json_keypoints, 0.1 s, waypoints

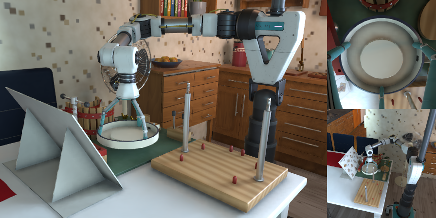R 537 -327 831, 0 0 -100, -78 63 0, 175, tips 0 -106 191, 91 54 191, -90 53 191. Base. Camera 1264 419 1234, -75 -60 -28, -63 78 2
{"arm": {"points": [536.6, -327.0, 951.3, 612.3, -388.5, 831.3, 461.2, -265.3, 831.2], "thumb": [0.0, -106.3, 190.8], "index": [90.9, 53.8, 190.7], "middle": [-90.3, 53.5, 190.8]}, "base": [0.0, 0.0, 0.000]}

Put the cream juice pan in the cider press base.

{"arm": {"points": [537.1, -325.0, 995.1, 612.8, -384.8, 874.3, 461.1, -262.5, 875.9], "thumb": [0.0, -135.6, 174.6], "index": [131.7, 77.1, 159.2], "middle": [-131.0, 78.0, 160.4]}, "base": [0.1, 0.3, 0.000]}
